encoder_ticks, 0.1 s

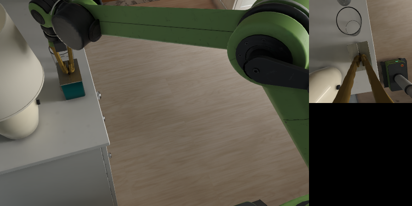R joints -40 45 112 -4 86 -140, 748 559 970, 8 0 -100, 0 -100 0, 1. Torso joints 223. Camera 58 525 1722, 52 -21 -83, -31 -95 5
1598,2555,3319,2007,3023,453,1,223

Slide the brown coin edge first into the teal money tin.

1598,2555,3319,2007,3023,453,11,223
